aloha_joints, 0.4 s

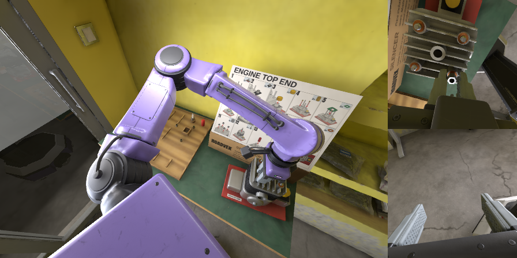R joints 16 27 53 51 -59 -52 37, -100 -287 486, -82 0 -57, 0 100 0, 94. L joints 115 29 74 116 -43 -94 50, 392 42 1032, 0 0 -100, -86 -51 0, 21. Torso joints 777. Base. Head 48 50. Camera 102 57 1489, 43 47 -77, 74 -68 0
[2.015, 0.510, 1.291, 2.019, -0.753, -1.633, 0.869, 0.22, 0.286, 0.465, 0.917, 0.894, -1.025, -0.904, 0.637, 1.00, 0.777, 0.000, 0.000, 0.000, 0.829, 0.872]

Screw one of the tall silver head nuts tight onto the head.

[2.240, 0.430, 1.083, 2.016, -0.662, -1.416, 1.824, 0.22, 0.287, 0.466, 0.916, 0.898, -1.027, -0.903, 0.639, 1.00, 0.777, 0.000, 0.000, 0.000, 0.829, 0.872]
